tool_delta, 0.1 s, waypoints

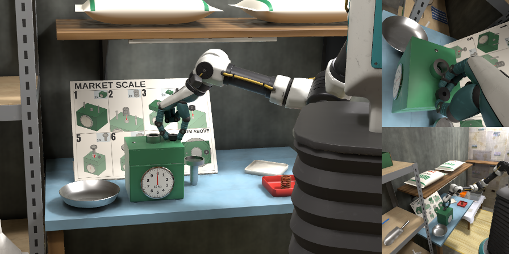R -42 455 1636, 0 100 1, -96 0 27, 20, tips 15 29 123, 23 64 124, 6 64 124, -10 40 64, -21 39 58. Base. Camera 620, 0 26 97, 100 -1 0

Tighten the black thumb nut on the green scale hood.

R500502500500501514485t503523492i499491497m500491497r500500497l501501497 B500500500
